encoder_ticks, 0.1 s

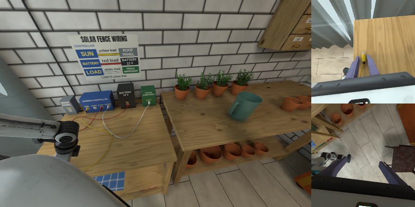R joints 115 -12 81 100 64 99 89, 340 -489 1122, 0 0 -100, 0 -100 0, 128. L joints 46 108 -92 134 61 -77 172, 104 510 818, -33 32 -89, 70 72 -1, 29. Torso joints 371. Base. Head 30 38. Camera 145 43 1353, 69 39 -61, 50 -87 0
3351,1906,2973,3183,2773,3173,3058,128,2577,3273,996,3570,2742,1168,4010,29,371,0,0,2048,2388,2477

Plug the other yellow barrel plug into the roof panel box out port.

3351,1906,2973,3183,2773,3173,3058,128,2577,3273,996,3570,2742,1168,4010,0,371,0,0,2048,2386,2477
